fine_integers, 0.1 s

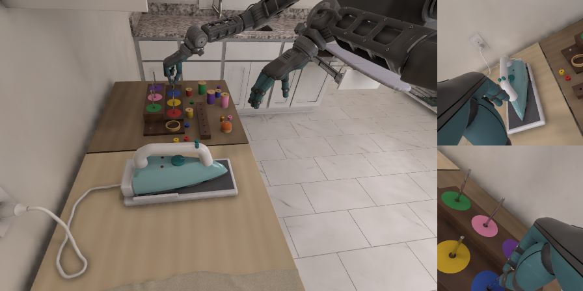R 550 -445 89, 10 -1 -99, 99 -9 10, 0, tips 16 37 125, 17 54 126, 7 44 70, -10 41 61. L 395 60 254, 0 0 -100, -100 0 0, 96, tips 15 12 123, 21 -106 124, 4 -106 125, -13 -107 122. Base. Camera 778 494 567, -34 -65 -68, -91 42 6
55043,-44540,8864,22616,20662,1070,0,1593,3741,12463,1661,5423,12616,661,4372,6964,-1003,4146,6127,39509,6028,25448,22155,-22258,82,9600,1504,1203,12307,2104,-10571,12421,396,-10625,12528,-1255,-10685,12156,0,0,0

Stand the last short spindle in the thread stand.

55054,-44640,8564,22620,20656,1072,0,1681,4197,12345,1724,4973,12484,659,4372,6954,-1001,4148,6118,39511,6017,25450,22154,-22257,84,9600,1509,1203,12308,2108,-10571,12422,398,-10625,12529,-1253,-10685,12156,-2,-6,-2
